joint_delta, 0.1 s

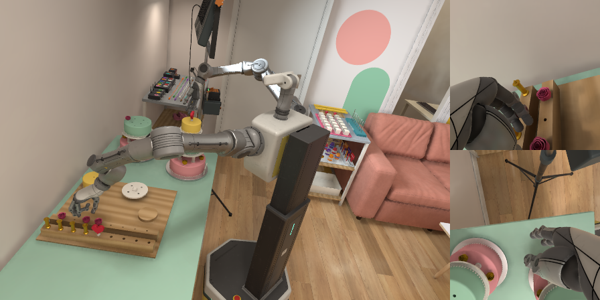R joints 109 40 -117 65 -23 56 -66, 734 25 341, 8 91 -41, -4 -41 -91, 45, tips 26 88 116, 35 145 115, 6 155 121, -23 146 116. L joints 34 109 -73 87 -115 39 -93, 394 788 103, 2 4 -100, -34 -94 -4, 37, tips 14 -24 134, 25 -77 135, 7 -77 135, -11 -43 71. Torso joints 729. Base. Camera -584 1141 1027, 55 -67 -50, -71 -69 15

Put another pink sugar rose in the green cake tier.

R500499500499500500500499t500501500m500500500r500500500 L497494498498492497509501t500500500i500500500m500500500r500500500 B500500500
